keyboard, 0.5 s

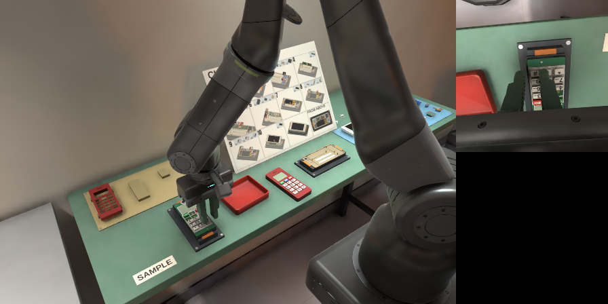R -64 540 509, 0 100 0, -84 0 -55, 17. Base. Camera 594, -2 58 81, 100 4 0

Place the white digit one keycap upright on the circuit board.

> d81 r6 w78 k1 e8 l1
